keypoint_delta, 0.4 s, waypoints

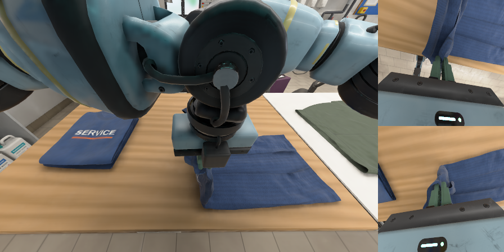R 29 234 353, -1 99 12, 100 0 3, 4. L 33 232 144, 1 99 12, 100 -1 4, 6. Base. Head 0 42. Camera 436, 0 67 74, 100 0 0

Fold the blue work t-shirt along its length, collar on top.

R469500500504501501495501500 L470500499495500500504500501 B500470500
